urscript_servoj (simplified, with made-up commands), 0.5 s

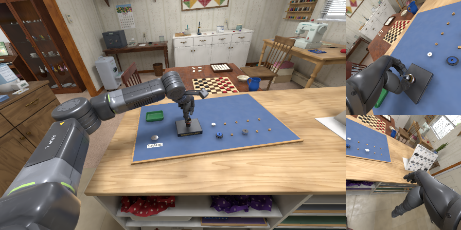R joints 9 130 28 120 111 -62 47, 428 -264 300, 0 0 -100, 100 0 0, 96, tips 15 -12 123, 21 106 124, 4 106 125, -13 107 122, -28 104 102. L joints 99 52 -84 94 61 -72 52, 623 287 102, 0 0 -100, -99 -13 0, 28, tips 15 -25 124, 24 -68 125, 6 -68 125, -10 -40 66, -22 -39 59. Torso joints 191. Base. Head 31 29. Camera 160 53 492, 66 46 -60, 52 -85 -8
right: servoj([0.1525, 2.2614, 0.4900, 2.0913, 1.9414, -1.0811, 0.8142])
right: rq_move(0)
right: set_thumb([0.015, -0.012, 0.123])
right: set_index([0.021, 0.106, 0.124])
right: set_middle([0.004, 0.106, 0.125])
right: set_ring([-0.013, 0.107, 0.122])
right: set_little([-0.028, 0.104, 0.102])
left: servoj([1.7336, 0.9112, -1.4700, 1.6464, 1.0731, -1.2627, 0.9138])
left: rq_move(181)
left: set_thumb([0.015, -0.025, 0.124])
left: set_index([0.024, -0.068, 0.125])
left: set_middle([0.006, -0.068, 0.125])
left: set_ring([-0.010, -0.040, 0.066])
left: set_little([-0.022, -0.039, 0.059])
set_torso([0.191])
set_base([0.000, 0.000, 0.0000])
set_head([0.5497, 0.4998])

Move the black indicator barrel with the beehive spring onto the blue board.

right: servoj([0.1547, 2.2611, 0.4910, 2.0901, 1.9431, -1.0833, 0.8128])
left: servoj([1.7236, 0.9168, -1.4933, 1.6518, 1.0626, -1.2301, 0.9280])
left: rq_move(253)
left: set_thumb([0.015, -0.039, 0.122])
left: set_index([0.023, -0.059, 0.125])
left: set_middle([0.007, -0.059, 0.124])
left: set_ring([-0.010, -0.040, 0.063])
left: set_little([-0.021, -0.039, 0.056])
set_base([0.000, 0.000, -0.0003])
